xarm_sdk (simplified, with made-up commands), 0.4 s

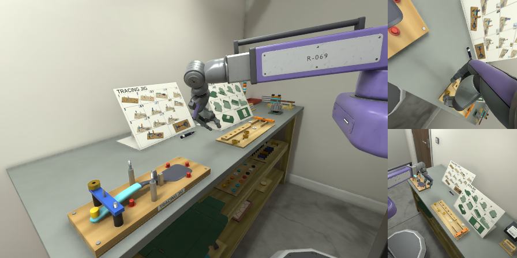R 532 11 129, -58 -39 -71, 81 -36 -46, 18, tips 15 22 122, 15 73 123, 6 36 87, -8 31 78, -18 32 70. Base. Camera 282 664 358, 43 -84 -32, -89 -46 -1
arm.set_servo_cartesian([532.0, 10.8, 129.5, -147.2, 31.9, 84.8])
arm.set_gripper_position(164)
arm.move_thumb(14.6, 21.6, 122.0)
arm.move_index(15.2, 73.2, 122.9)
arm.move_middle(6.1, 36.1, 86.6)
arm.move_ring(-8.3, 31.5, 78.3)
arm.move_little(-18.3, 32.4, 70.4)
base.move(0.0, 0.0, 0.0)

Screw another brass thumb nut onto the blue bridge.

arm.set_servo_cartesian([495.1, -96.1, 113.5, -165.0, 45.0, 55.9])
arm.set_gripper_position(162)
arm.move_thumb(14.6, 21.7, 122.0)
arm.move_index(15.1, 73.0, 122.9)
arm.move_middle(6.0, 35.9, 86.3)
arm.move_ring(-8.2, 31.4, 78.0)
arm.move_little(-17.9, 32.8, 70.2)
base.move(0.1, 0.1, 0.0)
